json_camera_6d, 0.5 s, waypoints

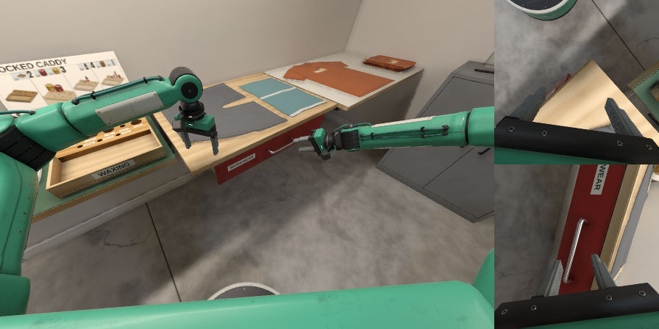R 232 -86 736, -67 2 74, -59 -63 -51, 47. L -157 -58 570, 0 70 71, -95 -22 21, 96. Base. Camera 588, 0 -70 -71
{"right": {"position": [0.232, -0.086, 0.736], "rotation": [-0.453, 0.779, -0.434, -0.588, -0.627, -0.510], "gripper": 0.047}, "left": {"position": [-0.157, -0.058, 0.570], "rotation": [-0.308, 0.678, -0.667, -0.951, -0.222, 0.213], "gripper": 0.096}, "base": [0.000, 0.000, 0.000]}

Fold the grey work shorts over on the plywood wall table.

{"right": {"position": [0.249, -0.088, 0.704], "rotation": [-0.130, 0.899, -0.418, -0.732, -0.371, -0.571], "gripper": 0.047}, "left": {"position": [-0.150, -0.069, 0.567], "rotation": [-0.538, 0.604, -0.588, -0.843, -0.390, 0.371], "gripper": 0.090}, "base": [0.000, 0.000, 0.000]}
